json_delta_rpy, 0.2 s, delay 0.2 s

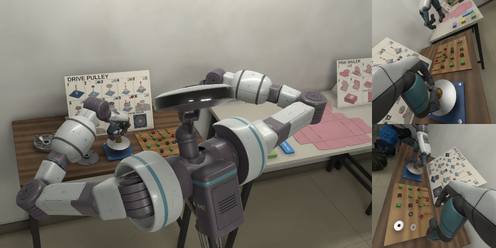R 595 -417 155, 1 -1 -100, 72 69 0, 21, tips 24 30 133, 25 87 135, 8 54 93. L 672 -94 89, 4 -5 -100, -25 97 -6, 7, tips 24 -38 133, 27 -75 136, 9 -56 78. Camera -622 759 1326, 58 -57 -59, -62 -77 13

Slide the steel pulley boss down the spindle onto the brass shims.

{"left": {"grip": 0.08, "thumb": {"thumb_x": 0.4, "thumb_y": 1.0, "thumb_z": 0.3}, "index": {"index_x": -0.2, "index_y": -1.4, "index_z": 0.4}}}
